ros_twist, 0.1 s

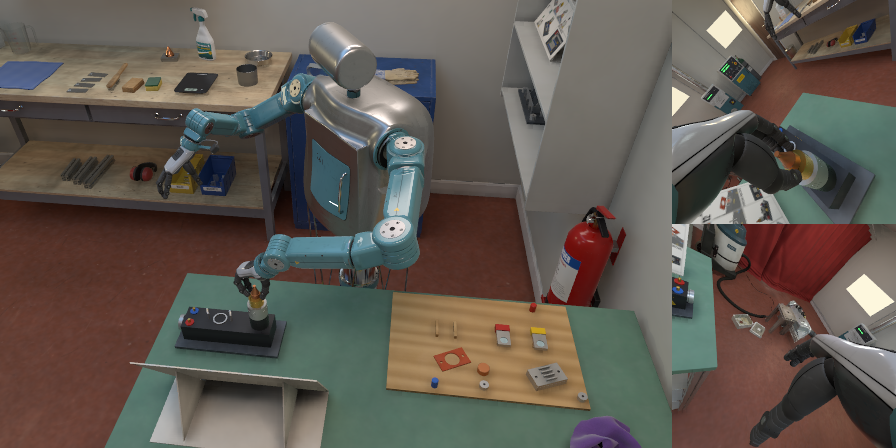R 472 -315 249, 0 0 -100, 100 0 0, 96, tips 15 -12 123, 21 106 124, 4 106 125. L 476 176 196, 0 1 -100, -49 87 1, 27, tips 15 -25 124, 24 -68 126, 6 -68 125. Base. Camera 866 1157 1283, -43 -64 -64, -83 56 -1

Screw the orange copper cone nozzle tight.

right_twist: {linear: {x: 0.000, y: 0.000, z: 0.000}, angular: {x: 0.00, y: 0.00, z: 0.00}}
right_gripper: {position: 0.096}
right_thumb: {thumb_x: 0.000, thumb_y: 0.000, thumb_z: 0.000}
right_index: {index_x: 0.000, index_y: 0.000, index_z: 0.000}
right_middle: {middle_x: 0.000, middle_y: 0.000, middle_z: 0.000}
left_twist: {linear: {x: 0.003, y: 0.003, z: -0.003}, angular: {x: -0.02, y: -0.02, z: 1.32}}
left_gripper: {position: 0.027}
left_thumb: {thumb_x: 0.000, thumb_y: 0.000, thumb_z: 0.000}
left_index: {index_x: 0.000, index_y: 0.000, index_z: 0.000}
left_middle: {middle_x: 0.000, middle_y: 0.000, middle_z: 0.000}
cmd_vel: {linear: {x: 0.000, y: 0.000}, angular: {z: 0.00}}
